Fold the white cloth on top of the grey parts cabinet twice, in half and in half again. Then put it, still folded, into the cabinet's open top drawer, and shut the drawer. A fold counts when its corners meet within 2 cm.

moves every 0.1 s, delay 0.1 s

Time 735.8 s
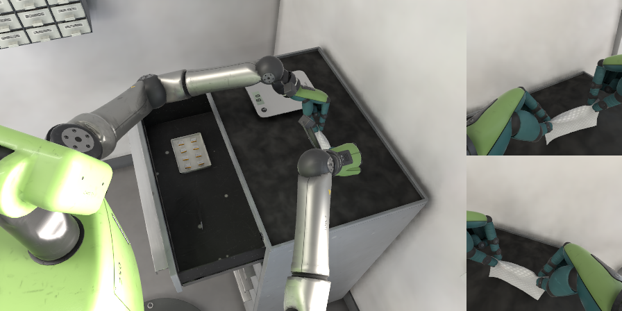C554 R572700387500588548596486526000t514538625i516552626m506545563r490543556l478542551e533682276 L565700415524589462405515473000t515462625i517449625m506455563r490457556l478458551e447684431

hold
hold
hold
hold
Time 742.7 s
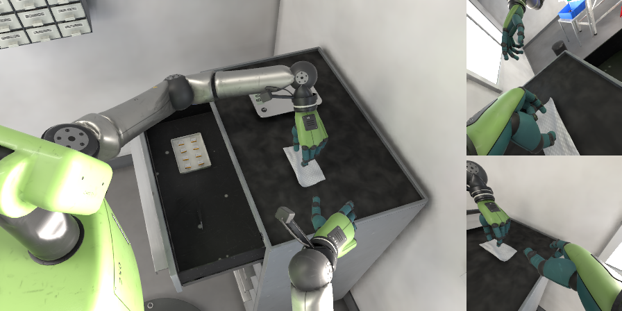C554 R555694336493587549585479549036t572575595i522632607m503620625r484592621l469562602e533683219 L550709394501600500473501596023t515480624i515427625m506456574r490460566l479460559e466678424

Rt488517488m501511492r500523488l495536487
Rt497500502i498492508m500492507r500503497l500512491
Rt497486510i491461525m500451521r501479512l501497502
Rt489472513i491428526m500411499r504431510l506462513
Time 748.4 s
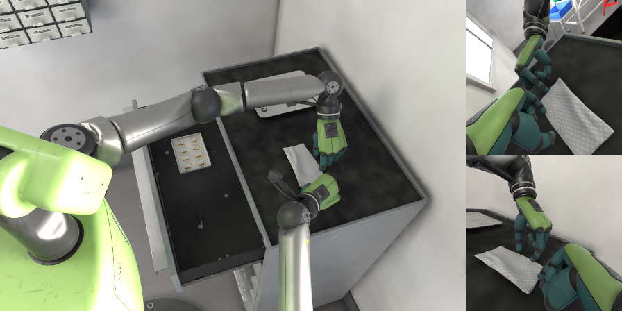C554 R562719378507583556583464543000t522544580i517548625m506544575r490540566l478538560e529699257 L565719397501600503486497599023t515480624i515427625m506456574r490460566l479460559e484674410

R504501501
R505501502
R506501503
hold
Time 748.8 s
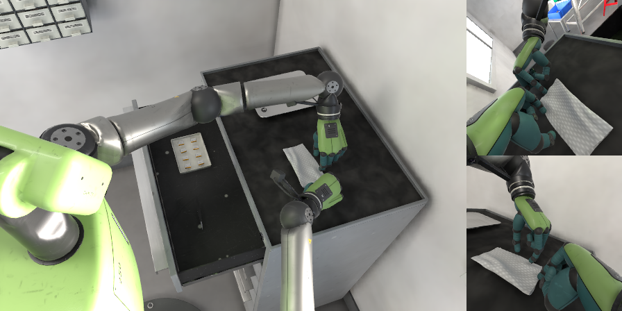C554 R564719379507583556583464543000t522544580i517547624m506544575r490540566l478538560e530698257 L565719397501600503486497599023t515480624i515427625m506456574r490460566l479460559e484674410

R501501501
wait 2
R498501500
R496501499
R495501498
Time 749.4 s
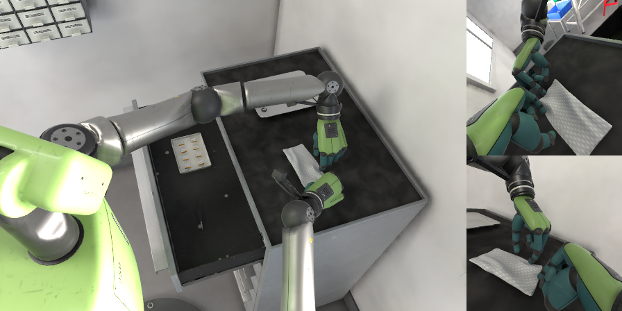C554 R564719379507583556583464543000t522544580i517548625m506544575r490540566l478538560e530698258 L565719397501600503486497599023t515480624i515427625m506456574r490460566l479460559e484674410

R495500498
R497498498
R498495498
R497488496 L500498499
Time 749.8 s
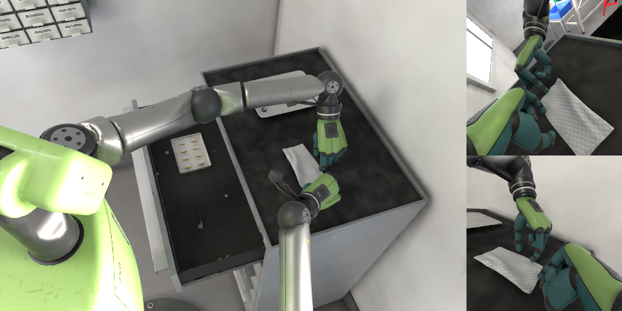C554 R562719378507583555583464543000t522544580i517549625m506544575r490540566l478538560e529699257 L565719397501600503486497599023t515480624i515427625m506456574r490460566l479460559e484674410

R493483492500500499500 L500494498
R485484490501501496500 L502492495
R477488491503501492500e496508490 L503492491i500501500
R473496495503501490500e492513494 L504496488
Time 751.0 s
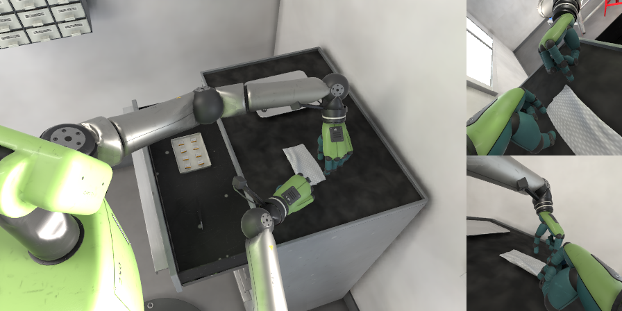C554 R546715376520578559577450540000t522544580i517548625m506544575r490540566l478538560e525706254 L567716392500600503486497599023t515480624i515427626m506456574r490460566l479460559e485674409

R502506503 L499509499
R503507503 L499509498
R503505503 L500505499
R504503503 L500502499
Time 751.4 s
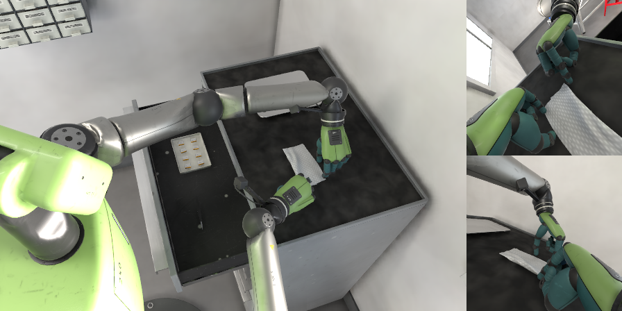C554 R547717377520578559577450540000t522544580i517548625m506544575r490540566l478538560e524706255 L567719391500600503486497599023t515480624i515427626m506456574r490460566l479460559e485675409

R506501502
R507499502
R506499503 Li500499500
R506499503
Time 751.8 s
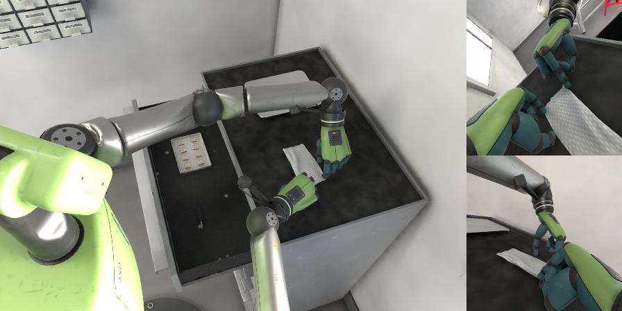C554 R550717378520578559577450540000t522544580i517548625m506544575r490540566l478538560e524706256 L567719391501600503486497599022t515480624i515428625m506456574r490460566l479460559e485675409

R506498503
hold
hold
R501500500 Li500498500
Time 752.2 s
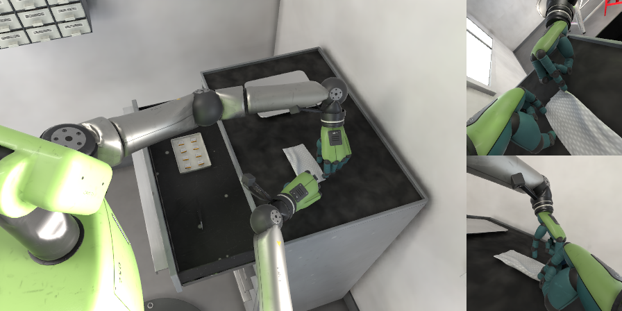C554 R552717379520578559577450540000t522544580i517548625m506544575r490540566l478538560e525705257 L567719391501600503486497599022t515480624i515428625m506456574r490460566l479460559e485675409

hold
hold
R501502500
R502503500
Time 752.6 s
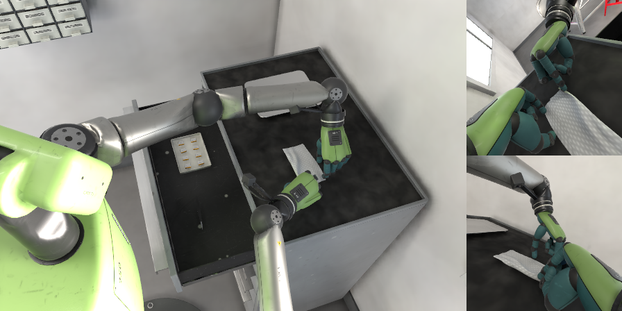C554 R552717379520578559577450540000t522544580i517548625m506544575r490540566l478538560e525705257 L567719391500600503486497599023t515480624i515427625m506456574r490460566l479460559e485675409

R502504501
R501505501
R500505500
R500504500
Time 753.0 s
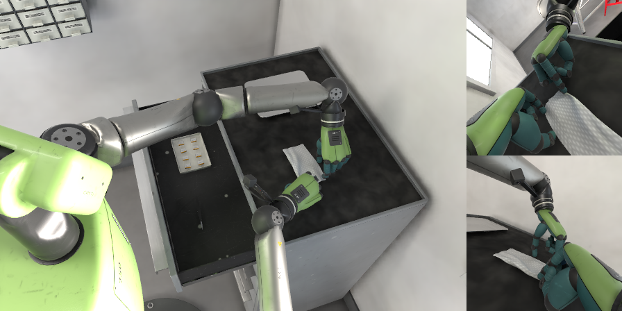C554 R552719379520578559577450540000t522544580i517548625m506544575r490540566l478538560e524706257 L567719391500600503486497599023t515480624i515427625m506456574r490460566l479460559e485675409

L500498500
R500503500i500499500 L500494500
L495492498
L489493495i500501500
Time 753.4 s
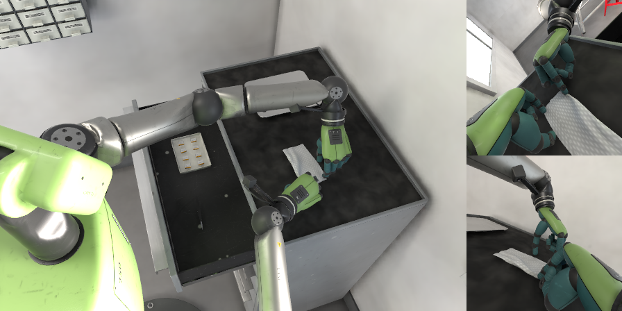C554 R552719379520578559577450540000t522544580i517549625m506544575r490540566l478538560e524706257 L566717391500600503486497599023t515480624i515426625m506456574r490460566l479460559e485675409

L484497494
L484500494
L490501497
Ri500498499 L497500499
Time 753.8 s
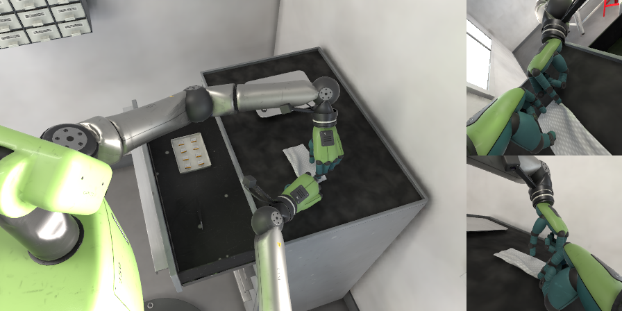C554 R552719379520578559577450540000t522544580i517549625m506544575r490540566l478538560e524706257 L560716388501600504486496599023t515480624i515427625m506456574r490460566l479460559e479678414

hold
hold
R501502500i501497499 L501504499501501500500
Ri501496499 L501507498e500499500
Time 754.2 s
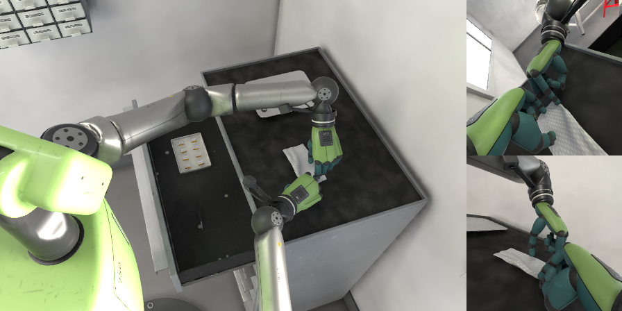C554 R552719379521578559577450539000t522544580i517549625m506543574r490540566l478538560e524706257 L560716388500600503486497599023t515480624i515427625m506456574r490460566l479460559e478678415

R500501500 L500508498501500500500
Ri500497499 L499507500
L500505500
Rm500502501 L501503500
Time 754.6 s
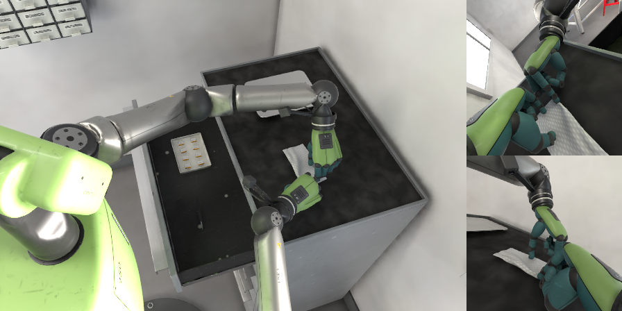C554 R552719379521578559577450539000t522544580i517548625m506542573r490540566l478538560e524706256 L560718388500600504486496599022t515480624i515428625m506456574r490460566l479460559e478678414

L503502501
L506502503i500498500
Rm500501501 L507502503
L506501503
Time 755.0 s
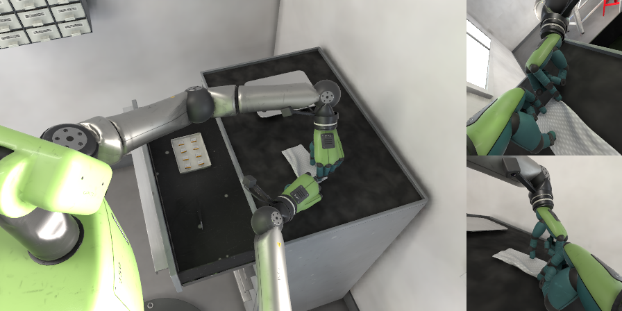C554 R552719379520578559577450539000t522544580i518546624m506544574r490540566l478538560e524706257 L562719389500600504486496599023t515480624i515427625m506456574r490460566l479460559e480678413

Ri500501500m500499500 Li499499501
Ri500502501
Ri500502501
L500502501
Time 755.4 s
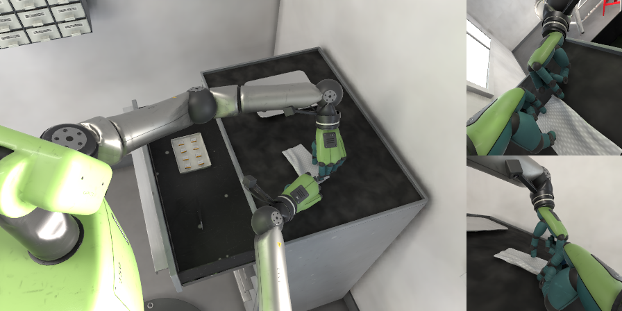C554 R552719379520578559577450540000t521544580i518546624m506544574r490540566l478538560e524706257 L563718389501600504486496599023t515480624i515427626m506456574r490460566l479460559e481677412

R500499500
R499495499e504495499 L500498501
R499490498 L501494503
R503487498 L504491509
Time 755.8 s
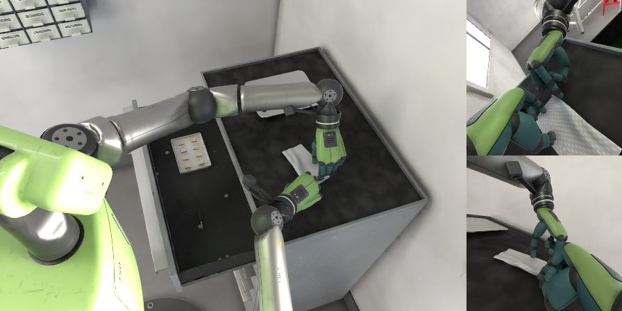C554 R552718379520578559577450540000t521544580i518547624m506543574r490540566l478538560e525705256 L563718389500600505486496599023t515480624i515426626m506456574r490460566l479460559e481677412

R508487498 L506491515i500501499
R517493500 L509497518
R523498502 L510504516
R522504504 L507508510
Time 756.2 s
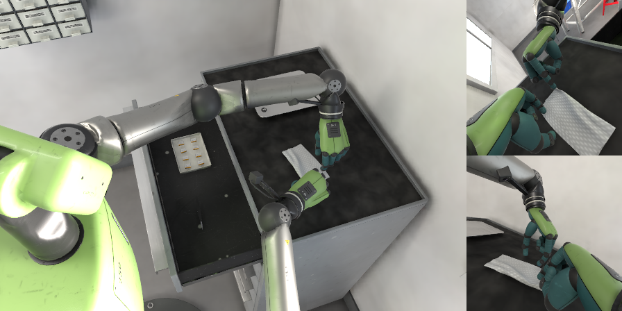C554 R557713379520578559577450540000t521544580i518547624m506543574r490540566l478538560e527702256 L566716396500600504486496599023t515480624i515427625m506456574r490460566l479460559e484673410

R518509504 L503508505
R511509503e501498502 L500506502
R505508502 L500504500
R503506501
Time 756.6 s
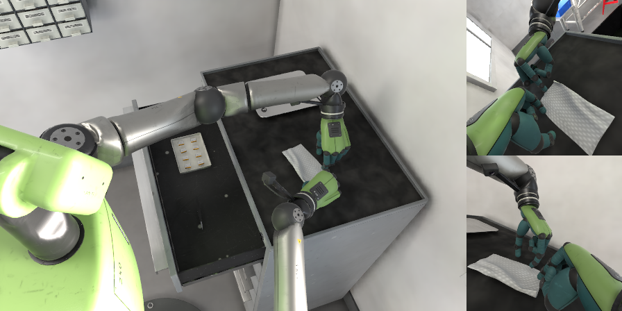C554 R564717380520578559577450540000t521544580i518547624m506543574r490540566l478538560e528701257 L567718398500600505486495599023t515479624i515427625m506456574r490460566l479460559e487672408

R501504501
R503502502
R505501503
R506500503 Li500500501
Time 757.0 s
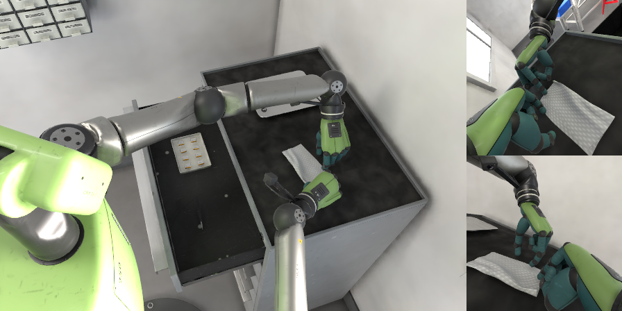C554 R565718381520578559577450540000t521544580i518547624m506543574r490540566l478538560e528701258 L567719398501600505486495599023t515479624i515427625m506456574r490460566l479460559e486673408

R506500502
hold
R501500501
Li500499500
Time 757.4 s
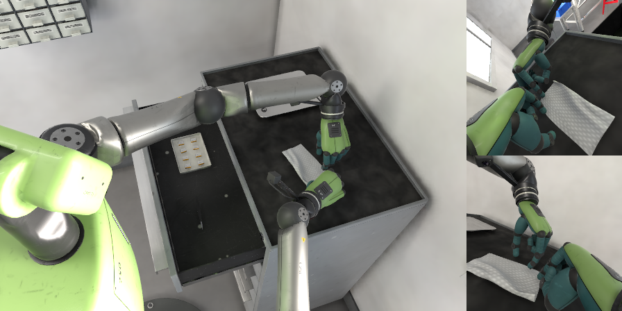C554 R567718382520578559577450540000t521544580i518547624m506543574r490540566l478538560e528701259 L567718398501600505486495599022t515479624i515427626m506456574r490460566l479460559e486672408

hold
hold
R499497498
R498493496
R498492492 Li500499499
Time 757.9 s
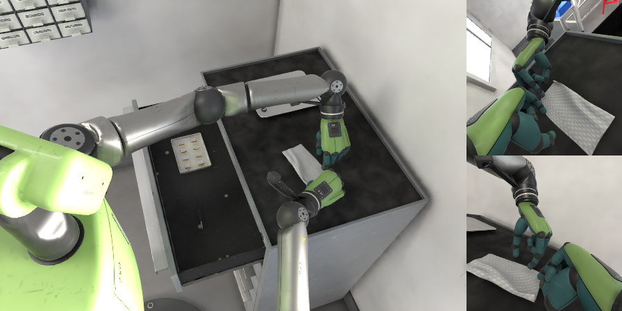C554 R567717381520578559577450540000t521544580i518547624m506543574r490540566l478538560e528701259 L567718398501600505486496599023t515479624i515427626m506456574r490460566l479460559e486672408

R498494490
R499497493
hold
hold
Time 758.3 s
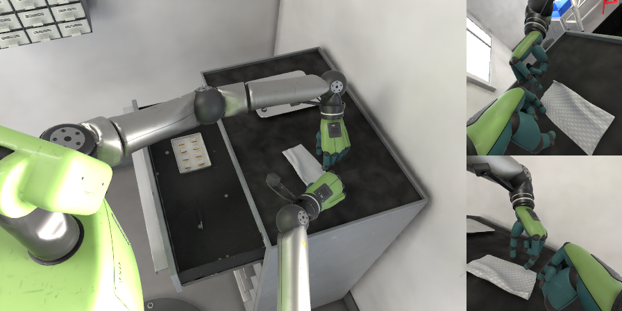C554 R566715378520578559577450540000t521544580i518547624m506543574r490540566l478538560e529700256 L567719398500600505486495599023t515479624i515427625m506456574r490460566l479460559e486673408

R500503503 Li500500501
R501506505
R501508505
R500507502
R499506501
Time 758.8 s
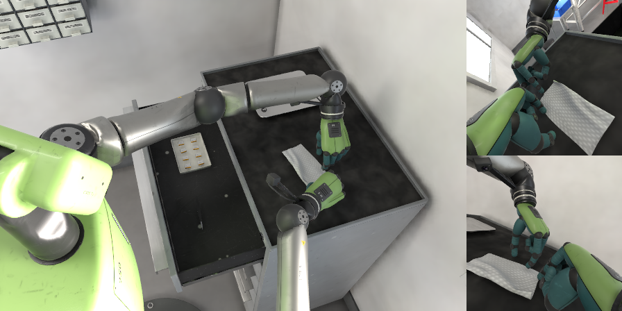C554 R567717380520578559577450540000t521544580i518547624m506543574r490540566l478538560e528701257 L567719398501600505486495599023t515479624i515427625m506456574r490460566l479460559e486673408

R499505500
hold
R500501499
R500501497i499500500
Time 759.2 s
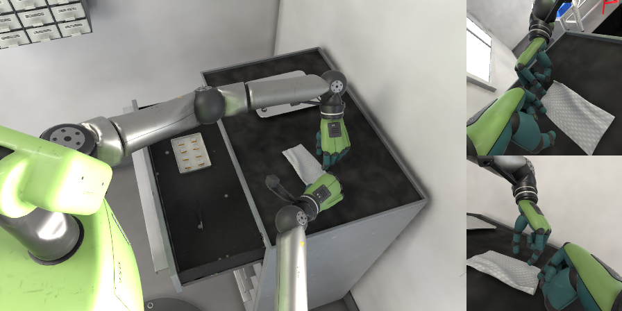C554 R566719380520578559577450540000t521544580i518548625m506543574r490540566l478538560e527702257 L567719398501600505486495599023t515479624i515427626m506456574r490460566l479460559e486673408

R500501496e503497495
R500501495e503497494
R500501495e501500495
hold
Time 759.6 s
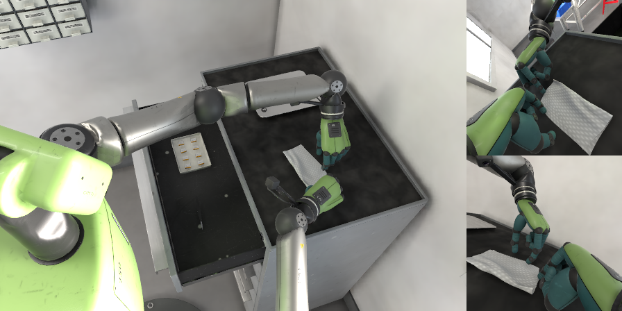C554 R566719378520578559577450540000t521544580i517549625m506543574r490540566l478538560e528701256 L567719398501600505486496599023t515479624i515427626m506456574r490460566l479460559e486673408

R500500499
hold
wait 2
R501501501i500499500
R503501502
